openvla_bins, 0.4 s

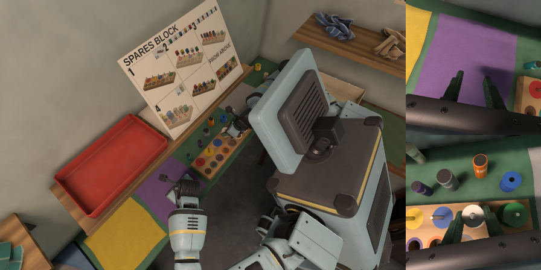R 116 -20 1092, -41 24 88, 50 -75 44, 37. L -119 226 915, -33 20 92, 63 -68 37, 38. Base. Camera 969, -6 -54 -84

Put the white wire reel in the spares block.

129 128 128 128 128 128 113 128 128 128 128 128 128 88 128 128 128
